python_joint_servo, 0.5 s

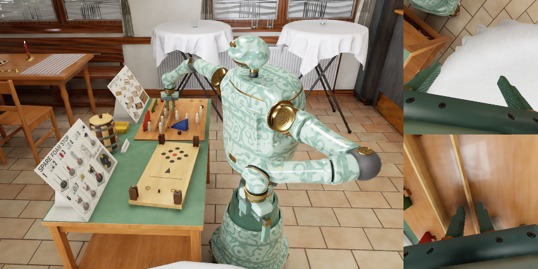R joints 44 95 -96 48 158 -63 -109, 153 -787 56, 1 0 -100, -87 49 -1, 24. L joints 36 94 -34 125 122 -101 65, 337 421 199, 0 0 -100, 0 100 0, 110. Torso joints 339. Base. Camera 780 972 942, -38 -78 -51, -89 45 -2
right.servo_j([0.766, 1.654, -1.672, 0.831, 2.750, -1.101, -1.894])
right.gripper.move(0.024)
left.servo_j([0.625, 1.643, -0.588, 2.188, 2.125, -1.770, 1.127])
left.gripper.move(0.110)
torso.move(0.339)
base.move(0.000, 0.000, 0.000)

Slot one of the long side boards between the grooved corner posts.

right.servo_j([0.747, 1.601, -1.708, 0.776, 2.806, -1.074, -1.934])
left.servo_j([0.625, 1.643, -0.588, 2.188, 2.125, -1.771, 1.128])
